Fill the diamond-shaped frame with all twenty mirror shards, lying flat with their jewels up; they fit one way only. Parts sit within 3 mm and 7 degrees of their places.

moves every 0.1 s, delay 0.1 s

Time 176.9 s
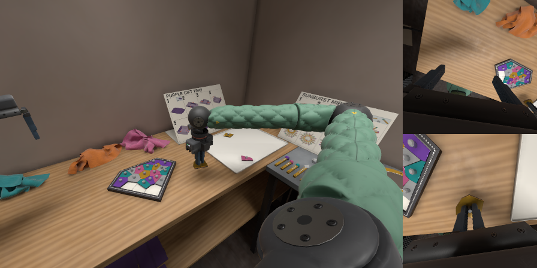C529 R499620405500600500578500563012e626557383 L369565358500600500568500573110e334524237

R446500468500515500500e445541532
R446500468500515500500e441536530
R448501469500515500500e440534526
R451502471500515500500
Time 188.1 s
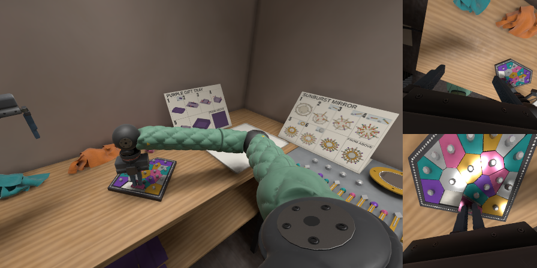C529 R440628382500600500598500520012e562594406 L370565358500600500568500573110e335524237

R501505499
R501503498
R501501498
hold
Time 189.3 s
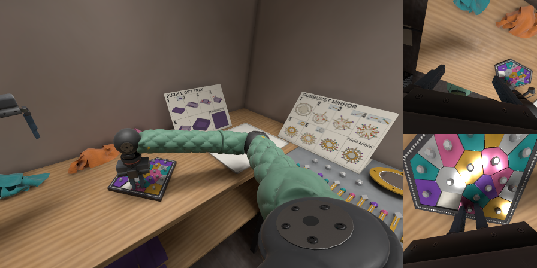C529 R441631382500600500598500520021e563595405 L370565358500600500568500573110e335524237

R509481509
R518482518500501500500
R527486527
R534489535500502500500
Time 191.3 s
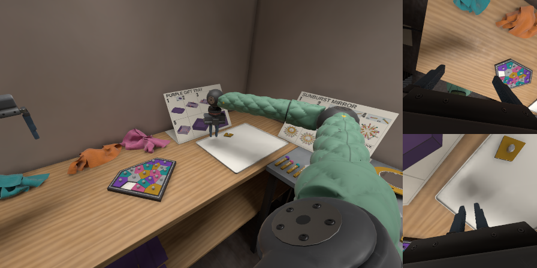C529 R524620468500600499600501508021e621562386 L369565358500600500568500573110e334524237

R542503544
R538505539501502500500
R532506533e489507508
R524508525501502500500
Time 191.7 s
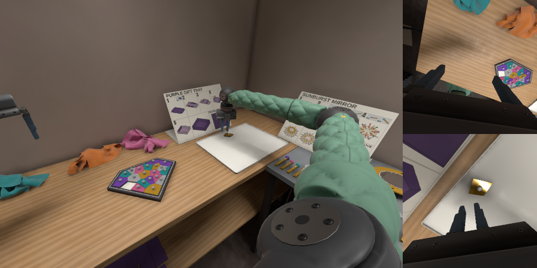C529 R541623486500600499600500505021e620562386 L369565358500600500568500573110e334524236

R514508515
R507509506
R502506502
R500503500
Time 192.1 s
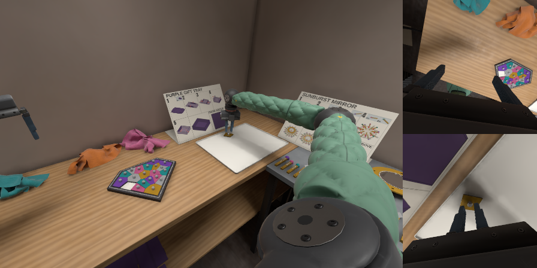C529 R547627492500600500600500504021e619563387 L369565358500600500568500573110e334524236

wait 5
R500497498
hold
hold
hold
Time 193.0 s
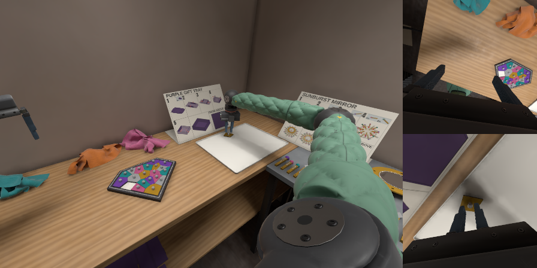C529 R547628492500600500600500504021e619563387 L369565358500600500568500573110e334524236

R500504499
R500510499
R500510498
R500506498
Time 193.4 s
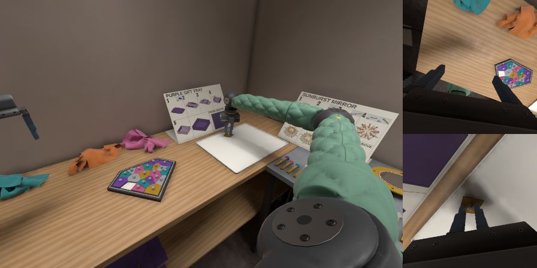C529 R547631492500600500600500504021e619564387 L369565358500600500568500573110e334524236

R500502498
hold
hold
R500498499500500500480
hold
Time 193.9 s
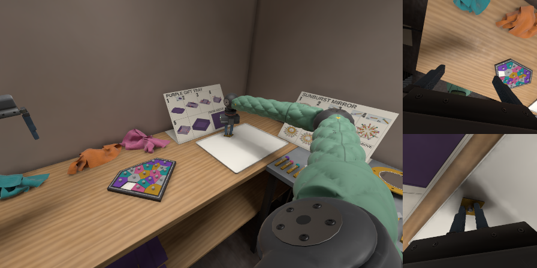C529 R547633492500600500600500504021e619564387 L369565358500600500568500573110e334524236

hold
hold
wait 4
R501493499
R500488498500499500500
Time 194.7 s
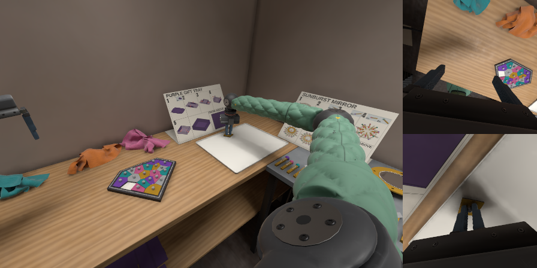C529 R547633492500600500600500504012e619564387 L369565358500600500568500573110e334524236

R495483493500493500500
R488482487500486500500
R478483479500479500500
R470486471500472500500
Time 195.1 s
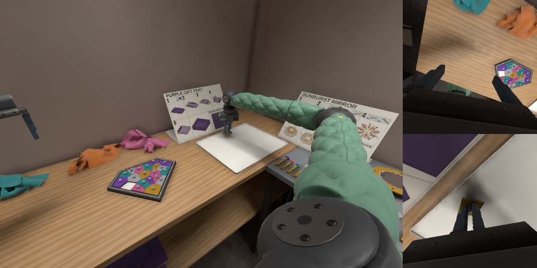C529 R544627489500600500598500518012e619563387 L369565358500600500568500573110e334524236

R463488465500467500500
R459490461500466500500
R456491458499466501500
R454492456499465501500
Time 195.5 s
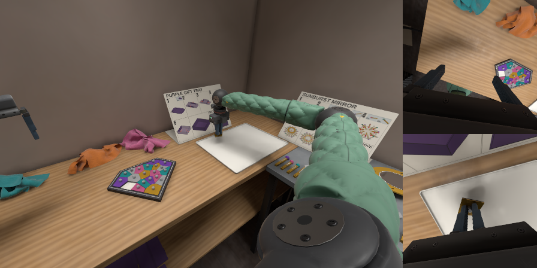C529 R527623474501600500579499562012e620562387 L369565358500600500568500573110e334524236

R453493456500466500500
R452494455500465500500
R453495456499466500500
R453496455499465501500e476513514
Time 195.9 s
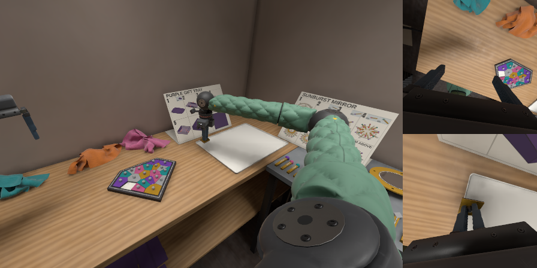C529 R507621456500600500538500593012e616565389 L369565358500600500568500573110e334524237

R453496456500466501500e472515515
R454495457500466501500e470518515
R453497454499465500500e466520516
R453497455500465500500
